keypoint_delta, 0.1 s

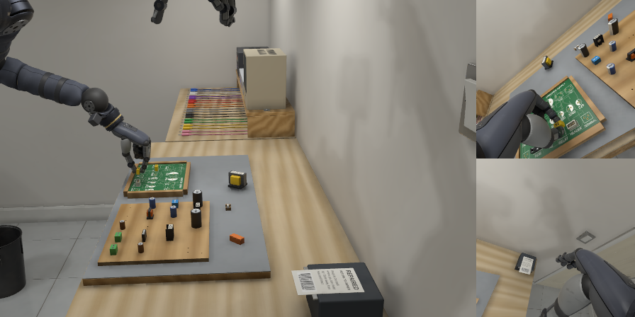R -72 57 814, 0 100 0, 96 0 -27, 96, tips 15 -12 123, 21 106 124, 4 106 125, -13 107 122, -28 104 102. L -293 510 1354, 0 100 0, -100 -1 -5, 0, tips 15 -38 124, 16 -57 125, 7 -44 66, -10 -41 60, -21 -40 54. Camera 585, -1 34 94, 100 2 0

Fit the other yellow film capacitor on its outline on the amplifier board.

R500500500 L498511539501500501501500501t501494498i501505499m500500500r500500500l500500500
